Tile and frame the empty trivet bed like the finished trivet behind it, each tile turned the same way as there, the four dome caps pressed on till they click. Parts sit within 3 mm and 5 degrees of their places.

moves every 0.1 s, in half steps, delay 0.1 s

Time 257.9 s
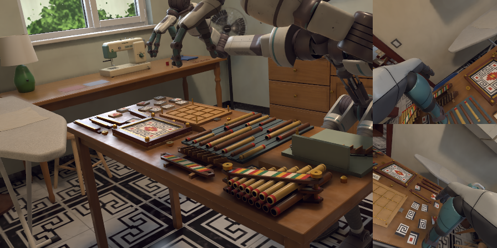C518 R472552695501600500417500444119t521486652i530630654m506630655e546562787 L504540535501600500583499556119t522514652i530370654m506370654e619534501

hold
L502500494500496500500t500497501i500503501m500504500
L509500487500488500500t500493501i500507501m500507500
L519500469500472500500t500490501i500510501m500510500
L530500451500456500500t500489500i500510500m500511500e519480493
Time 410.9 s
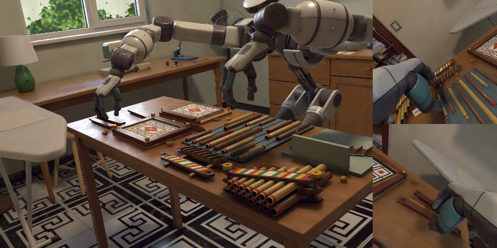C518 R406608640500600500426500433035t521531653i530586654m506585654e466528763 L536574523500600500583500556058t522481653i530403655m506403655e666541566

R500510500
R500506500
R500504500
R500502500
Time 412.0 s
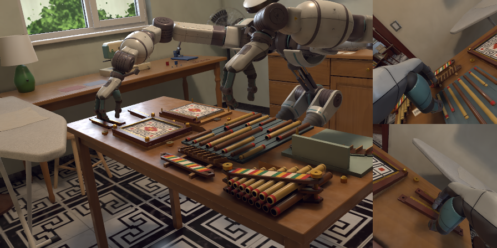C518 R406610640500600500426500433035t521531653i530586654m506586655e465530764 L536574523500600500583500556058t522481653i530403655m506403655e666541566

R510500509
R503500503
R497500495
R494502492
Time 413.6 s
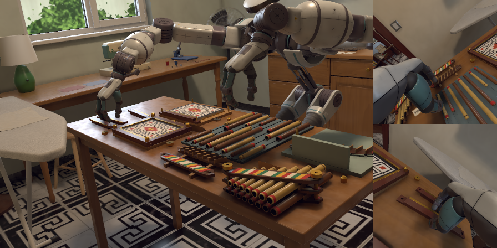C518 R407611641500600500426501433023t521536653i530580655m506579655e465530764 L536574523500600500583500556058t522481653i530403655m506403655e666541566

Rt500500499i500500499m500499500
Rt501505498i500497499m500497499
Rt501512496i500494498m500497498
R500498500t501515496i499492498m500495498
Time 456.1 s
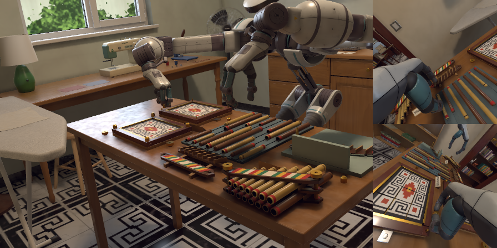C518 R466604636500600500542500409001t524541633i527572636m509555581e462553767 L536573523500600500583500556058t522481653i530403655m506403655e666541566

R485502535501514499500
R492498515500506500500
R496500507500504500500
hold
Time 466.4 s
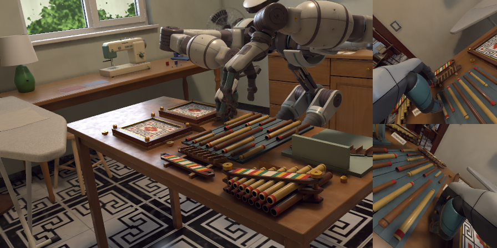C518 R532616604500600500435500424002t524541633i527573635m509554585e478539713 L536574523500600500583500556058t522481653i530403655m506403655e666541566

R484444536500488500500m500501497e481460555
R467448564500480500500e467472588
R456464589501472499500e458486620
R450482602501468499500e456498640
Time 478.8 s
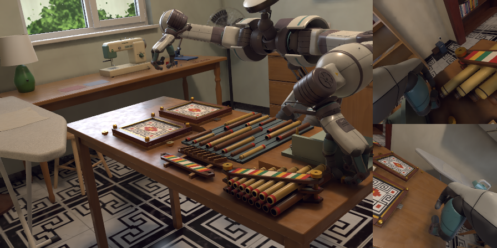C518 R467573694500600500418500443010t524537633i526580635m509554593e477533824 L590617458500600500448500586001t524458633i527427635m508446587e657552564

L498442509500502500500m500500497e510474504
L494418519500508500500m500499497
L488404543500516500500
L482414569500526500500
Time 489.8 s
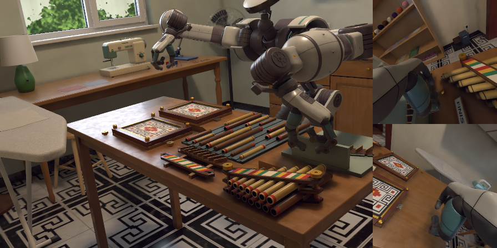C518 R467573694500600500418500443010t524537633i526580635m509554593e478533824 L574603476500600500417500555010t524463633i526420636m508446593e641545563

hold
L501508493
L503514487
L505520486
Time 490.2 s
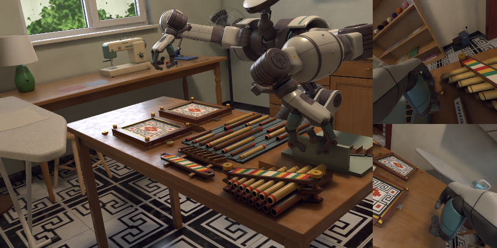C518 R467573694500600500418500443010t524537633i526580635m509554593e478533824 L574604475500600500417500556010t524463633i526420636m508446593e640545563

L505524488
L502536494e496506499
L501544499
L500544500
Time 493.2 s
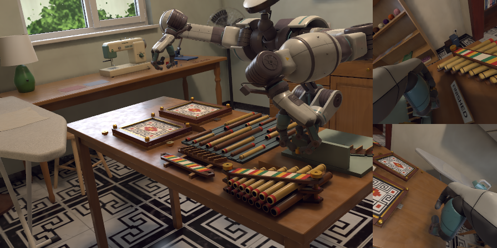C518 R467573694500600500418500443010t524537633i526580635m509554593e478533824 L567605486500600499428501570002t524459633i527428636m508445582e647545563

L440502604501540501500e518500500
L441502606503540500500e513500501
L441498606503540500500e507494501
L441500606503540500500e497496500
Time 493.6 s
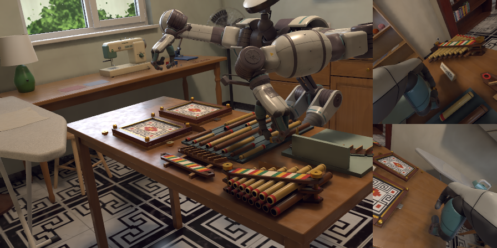C518 R467573694500600500418500443010t524537633i526580635m509554593e478533824 L552604511500600499455501589002t524459633i527428636m508445581e652544564

L440502604503540500500e497498500
L440502604503540500500e487498499
L440502604501540501500e484496500
L441502606501540501500e479494500
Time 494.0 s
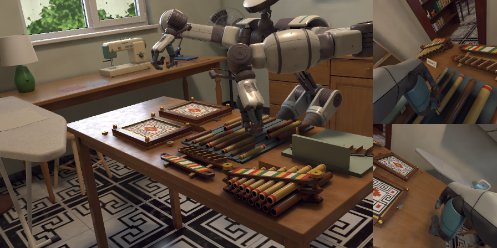C518 R467573694500600500418500443010t524537633i526580635m509554593e478533824 L541604530500600499479501598002t524459633i527428636m508445581e650543564

L440502604503542500500e473492500
L440502604503542500500e465494501
L440502604501540501500e462496501
L440502604501540501500e459498501
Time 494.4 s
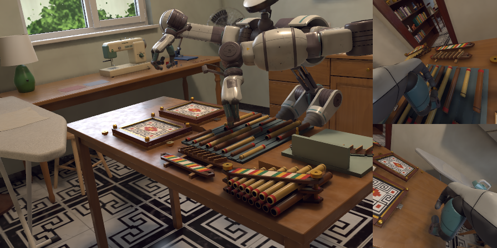C518 R467573694500600500418500443010t524537633i526580635m509554593e478533824 L528604552500600499509501600002t524459633i527428636m508445581e645542564

L440500604503540500500e452494503
L440500604503540500500e452494503
L440500604501540501500e451492504
L441502603501540501500e445490508
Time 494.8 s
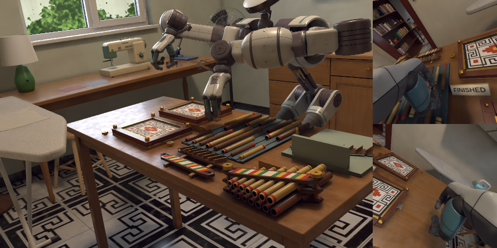C518 R467573694500600500418500443010t524537633i526580635m509554593e478533824 L515604574500600500537500593002t524459633i527428636m508445581e635541564

L446500594501536501500
L454500579501530501500
L469502553501522501500
L482500529501514501500
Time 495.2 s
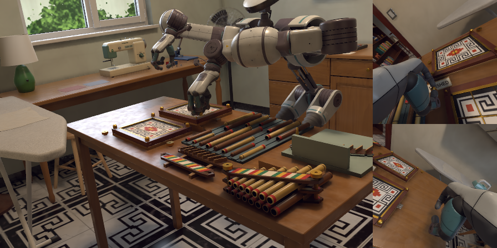C518 R467574694500600500418500443010t524537633i526580635m509554593e478533824 L502604595500600499562500579002t524459633i527428636m508445581e623540565

L492500515
L496500507
hold
hold
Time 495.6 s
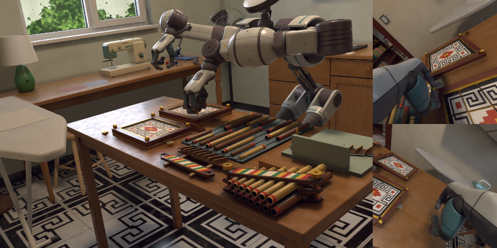C518 R467573694500600500418500443010t524537633i526580635m509554593e478533824 L501604598500600500565500576002t524459633i527428636m508445581e622540566

L500502500500502500500
hold
L500500500
hold
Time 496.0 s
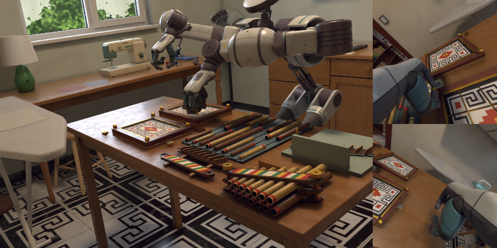C518 R467573694500600500418500443010t524537633i526580635m509554593e478533824 L501604598499600500566500575002t524459633i527428636m508445581e622540566

L499504501
L497508503e492494503
L497510500
L499506499
L500506500
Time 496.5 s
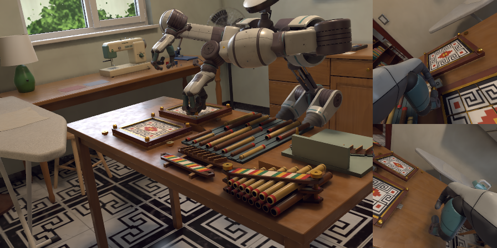C518 R467574694500600500418500443010t524537633i526580635m509554593e478533824 L500606598500600500566500576002t524459633i527428636m508445581e621539566

L500506500
L500506500
L500506500
L500506500
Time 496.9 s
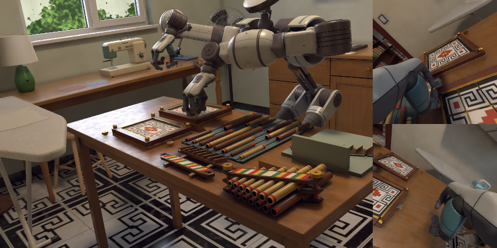C518 R467573694500600500418500443010t524537633i526580635m509554593e478533824 L500607598499600500566500576002t524459633i527428636m508445581e621540566

L500506500t501498499i501504497m500500499
L500506500
L500508500
hold
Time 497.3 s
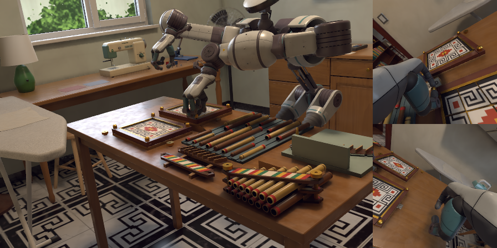C518 R467573694500600500418500443010t524537633i526580635m509554593e478533824 L500608598500600500566500576002t524459633i527428635m508445581e621541566

hold
hold
L500502500t500495499i501505498m500500501
L500504500t501490496i502510495m500500502
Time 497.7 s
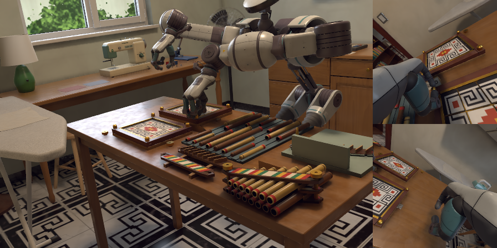C518 R467573694500600500418500443010t524537633i526580635m509554593e478533824 L500609598499600500566500576003t524459633i527428635m509445581e621541566

L500506500t502484493i503515491m500500501
L499506501t502483492i503517490m500499499
L499510501m500499498
L499514501m500499498
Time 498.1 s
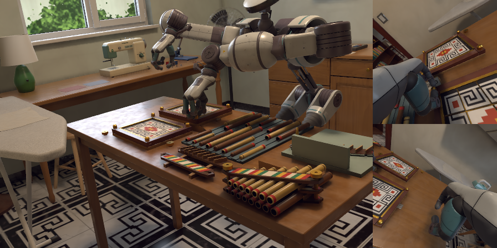C518 R467573694500600500418500443010t524537633i526580635m509554593e478533824 L500610598499600500566501576001t524458633i529428635m508445581e621542565

L500520500t503484493m500500498
L500524500
L500528500
L500530500t504483493i500516492
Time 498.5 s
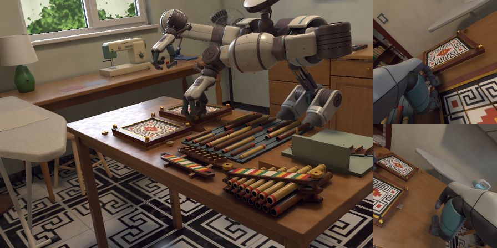C518 R468573694500600500418500443010t524537633i526580635m509554593e478533824 L500610598498600500566501576001t523458632i531429634m508444579e621542565

hold
L501530499501498496500
hold
hold
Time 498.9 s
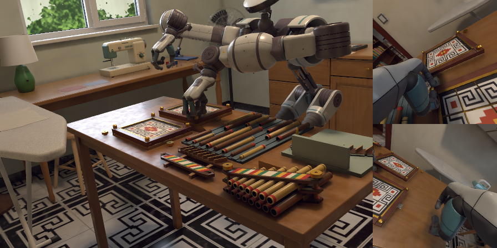C518 R468573695500600500417500443010t524537633i526580635m509554593e478533825 L499610599499600499565501576002t521458632i527428634m508444579e620543565

hold
hold
L504516498t502491497i501509497
L504504498t499500500i500501500e503492500
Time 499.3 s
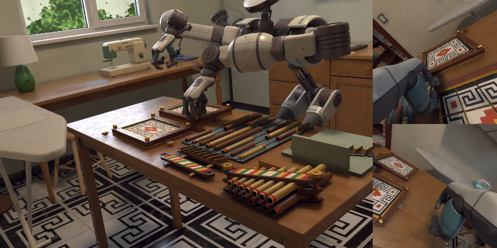C518 R468573694500600500418500443010t524537633i526580635m509554593e478533824 L500610599499600500565501576002t521458632i527428634m508444579e620543566

L504498498t500501500i500499500
L504494498t500501500
L503492497t500501500i500499500
L501494499t500501500i500499500
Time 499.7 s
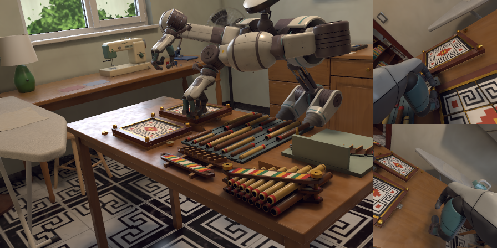C518 R467573694500600500418500443010t524537633i526580635m509554593e478533824 L500609598500600500565500576004t521460632i527427635m508444579e620541566

Lt500504500i500496500
Lt500503500m500500501
Lt501502500i499495500m500501506
Lt502500500m500502509
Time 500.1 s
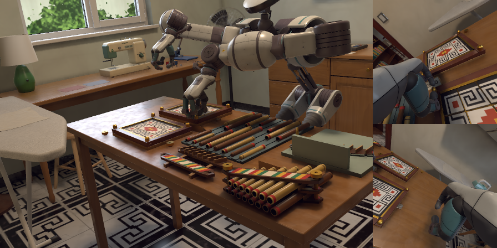C518 R467573694500600500418500443010t524537633i526580635m509554593e478533824 L500609598500600500565500576009t521463632i527423635m508445581e620541566

L500498500t502501501i499497501m500502509
L500490500t502505501i499495500m500500507
L500474500t501509502i499492500m500499505
L504450501t501510502i499490500
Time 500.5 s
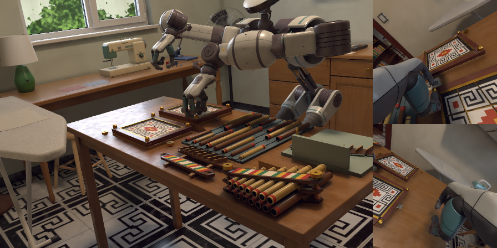C518 R467573694500600500418500443010t524537633i526580635m509554593e478533824 L500607598500600500565500576013t524466633i526418635m508446590e621541566

L510426501t500510503i498489503e514466502
Re499502499 L523408501t498510508i498492507m500500501e529456504
L541400502t496508508i497492509e541456502
L568416504
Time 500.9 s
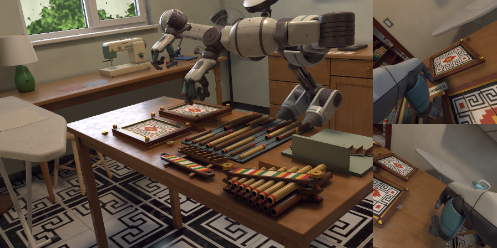C518 R467574694500600500418500443010t524537633i526580635m509554593e477533824 L505589599500600500565500576035t522480641i523404642m508446593e626532566

L587430505t500502502
L605462505
L611484505e603508495
L602498505e593520497
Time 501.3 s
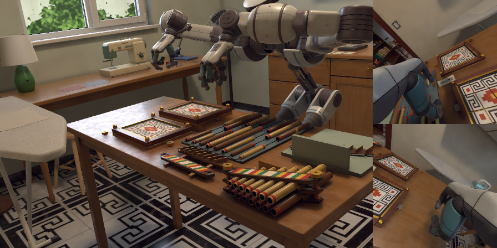C518 R467573694500600500418500443010t524537633i526580635m509554593e478533824 L523579600499600500565501576038t522482643i522402645m508446593e640531565

L587500505e578536497
L561502503
L537504501
L516502500
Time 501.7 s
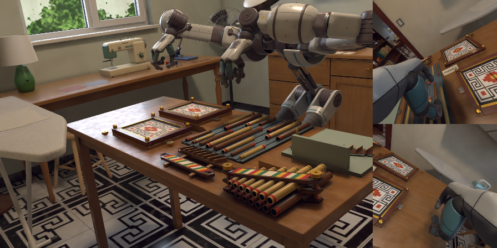C518 R467573694500600500418500443010t524537633i526580635m509554593e478533825 L539578601499600500565501576038t522482643i522402645m508446593e657537565

hold
hold
hold
hold
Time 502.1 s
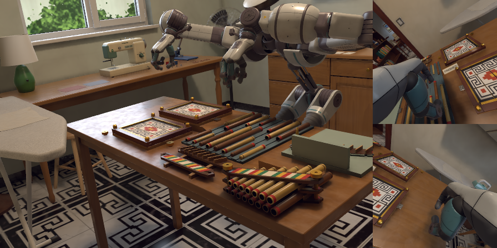C518 R467574694500600500418500443010t524537633i526580635m509554593e478533824 L540579601500600500565500576038t522482643i522402645m508446593e659537566

hold
hold
hold
hold
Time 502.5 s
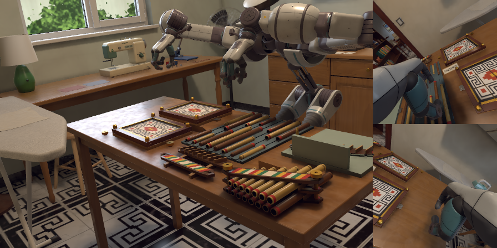C518 R467573694500600500418500443010t524537633i526580635m509554593e478533824 L540579601500600500565500576038t522482643i522402645m508446593e659537566

hold
hold
hold
hold
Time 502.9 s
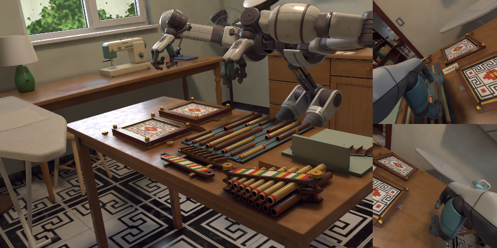C518 R467573694500600500418500443010t524537633i526580635m509554593e478533824 L540579601500600500565500576038t522482643i522402645m508446593e659537566

done
